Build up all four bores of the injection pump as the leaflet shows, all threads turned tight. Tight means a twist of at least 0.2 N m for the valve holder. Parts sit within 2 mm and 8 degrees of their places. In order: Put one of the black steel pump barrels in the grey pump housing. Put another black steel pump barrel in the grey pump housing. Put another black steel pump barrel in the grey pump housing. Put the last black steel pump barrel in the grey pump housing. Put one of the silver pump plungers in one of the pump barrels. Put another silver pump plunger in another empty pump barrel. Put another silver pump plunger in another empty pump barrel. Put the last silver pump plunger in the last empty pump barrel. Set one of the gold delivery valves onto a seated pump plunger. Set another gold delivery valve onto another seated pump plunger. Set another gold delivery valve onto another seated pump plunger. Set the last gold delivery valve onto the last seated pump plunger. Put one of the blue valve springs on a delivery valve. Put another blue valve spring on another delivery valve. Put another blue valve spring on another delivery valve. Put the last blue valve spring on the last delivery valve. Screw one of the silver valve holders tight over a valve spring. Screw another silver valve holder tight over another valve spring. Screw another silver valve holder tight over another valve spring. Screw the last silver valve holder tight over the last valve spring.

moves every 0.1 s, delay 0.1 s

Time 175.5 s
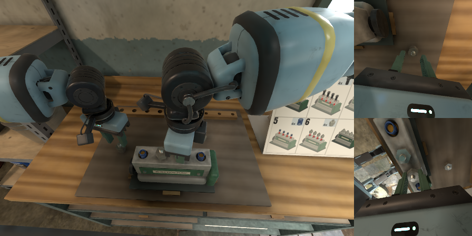C549 R501584291500600501531499595027e576514287 L449602310499600499404499526040e380534277 E503548

R500501500499556499500
R500501500500555500500
R500501500500556500500e495485494
R500501500500556500500
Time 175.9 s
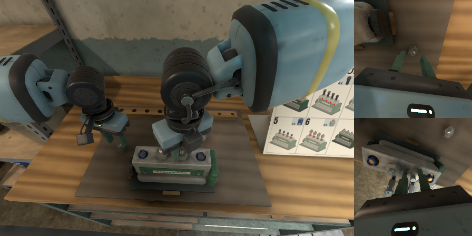C549 R501584291500600501591500541027e575508285 L449602310499600499404499526040e380534277 E503548

R500501500500556499500
R500501500500555499500
R500501500500555500500e491484492
R500501500500556500500
